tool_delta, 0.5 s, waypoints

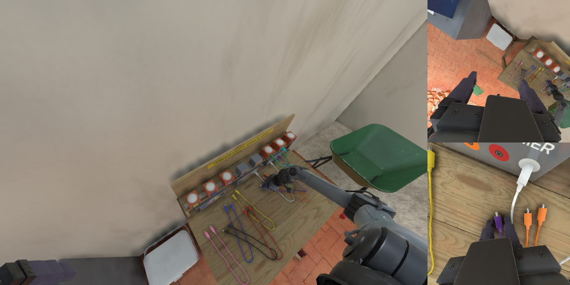R 346 939 360, -26 96 12, 42 0 91, 25. L -265 303 -67, 0 100 1, 53 0 85, 94. Base. Camera 955, 0 79 62, 100 0 0

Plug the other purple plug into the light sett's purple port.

R500500500500500500475 L500500500 B500500500
